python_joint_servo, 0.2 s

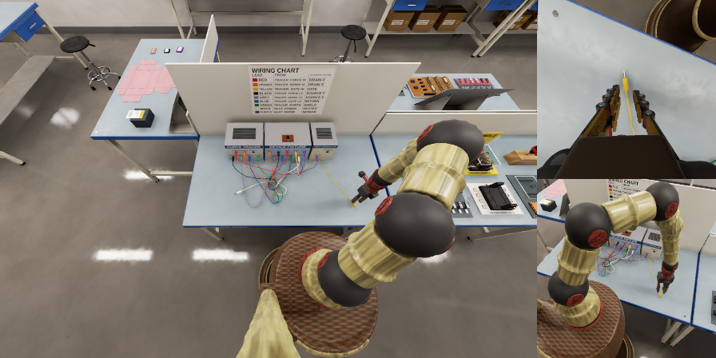R joints 39 30 50 84 0 15 118, 417 -309 74, 0 0 -100, -39 92 0, 26. Torso joints 415. Base. Head 0 63. Camera 39 187 1086, 45 0 -89, 0 -100 0
arm.servo_j([0.677, 0.516, 0.876, 1.474, 0.007, 0.270, 2.059])
arm.gripper.move(0.026)
torso.move(0.415)
base.move(0.000, 0.000, 0.000)
head.move(-0.002, 1.103)

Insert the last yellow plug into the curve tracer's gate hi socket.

arm.servo_j([0.674, 0.578, 0.885, 1.431, 0.008, 0.243, 2.018])
arm.gripper.move(0.021)
